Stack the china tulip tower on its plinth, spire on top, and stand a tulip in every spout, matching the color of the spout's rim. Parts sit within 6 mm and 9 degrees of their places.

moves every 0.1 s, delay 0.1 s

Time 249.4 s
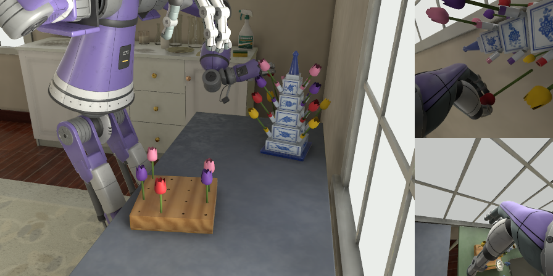C523 R496523399500600500572500431096t515488623i521606624m504606625r487607622e418515433 L563591616581510558447555565021t515472624i523435626m506436625r490460562e513540651

hold
hold
L500501498
L500503496
L501504496e498505499
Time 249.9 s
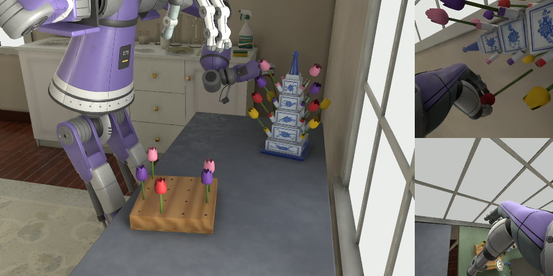C523 R496523399500600499572500431096t515488623i521606624m504606625r487607622e418515433 L563591615581510558447555565021t515472624i523435626m506436625r490460562e513540650

L501504496500500501500e497505500
L500504497
L501504497
L501503498
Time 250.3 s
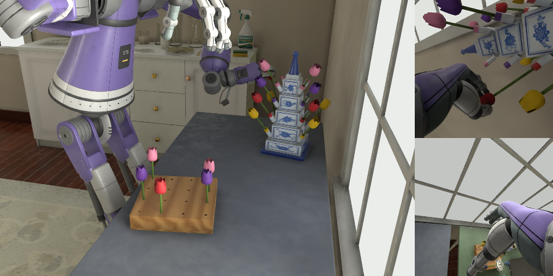C523 R496523399500600500572500431096t515488623i521606624m504606625r487607622e418515433 L563593614581511558446554565021t515472624i523435626m506436625r490460562e513542650

L501502498
L501503498
L501504497
L501505497
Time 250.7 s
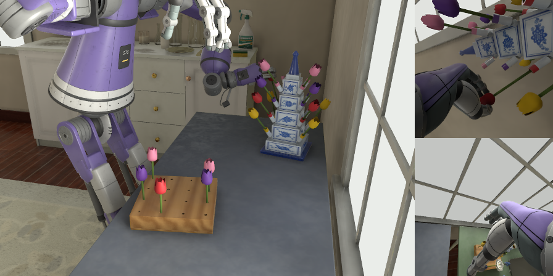C523 R496523399500600499572500431096t515488623i521606624m504606625r487607622e418515433 L563594613581511558446554565021t515472624i523435626m506436625r490460562e513543649

L501504497
L501504497e498505499
L501505497e497506500
L501505497
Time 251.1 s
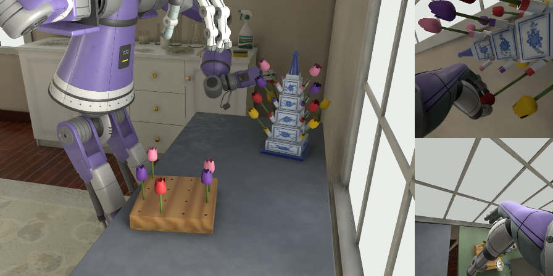C523 R496523399500600499572499431096t515488623i521606624m504606625r487607622e418515433 L564596611581511558446554564021t515472624i523435626m506436625r490460562e514545648

L501505497
L501504497
L501505497
L501505497e497506499
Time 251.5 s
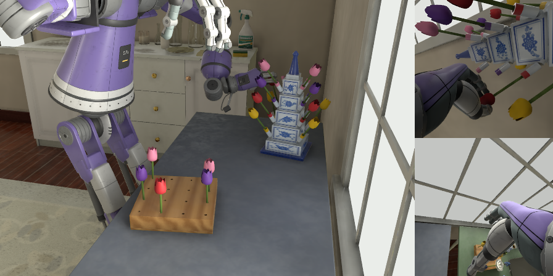C523 R496523399500600499572500431096t515488623i521606624m504606625r487607622e418515433 L564598610581511558446554565021t515472624i523435626m506436625r490460562e513548646

L501505497e496506500
hold
hold
hold
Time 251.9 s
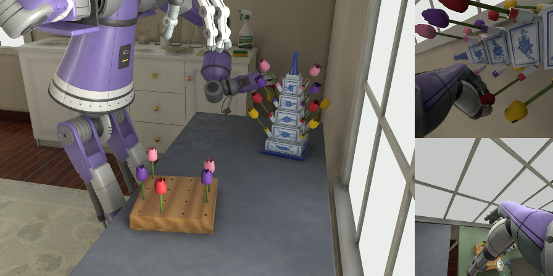C523 R496523399500600499572500431096t515488623i521606624m504606625r487607622e418515433 L564599609581511558446554565021t515471624i523435626m506436625r490460562e513550646

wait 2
Lt500499500i500501500
Lt500501500i500501500m500501500
Li500499500m500499500
Lt500502500i500498500m500498500
Lt500502500i500497500m500497500
Lt500503500i500496500m500496500
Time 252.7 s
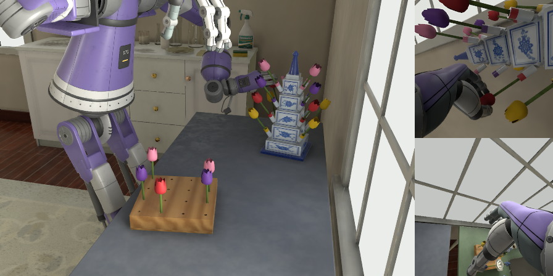C523 R496523399500600499572500431096t515488623i521606624m504606625r487607622e418515433 L564599609581511558446554565023t515473624i523435626m506435625r490460562e513550646

Lt500505500i500493500m500493500r500500502
L500501500r500500503
Lt500503500
Lr500500502
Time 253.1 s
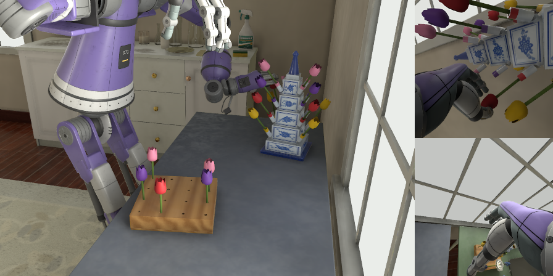C523 R496523399500600499572500431096t515488623i521606624m504606625r487607622e418515433 L565599609581511558446554565034t515478624i523428626m506428625r490460564e513550646

Lt500501500
hold
L498496501
L494490503
L485483502499502501500
